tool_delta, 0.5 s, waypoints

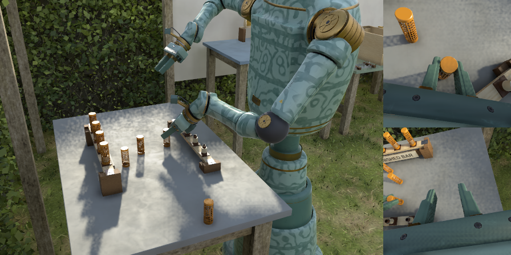R -131 441 1460, -67 65 -36, -46 1 89, 38. L -94 610 1206, -69 68 25, 33 -1 94, 25. Base. Camera 661, 0 44 90, 100 0 0

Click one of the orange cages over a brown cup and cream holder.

R500500500 L534521466502500498475 B500500500
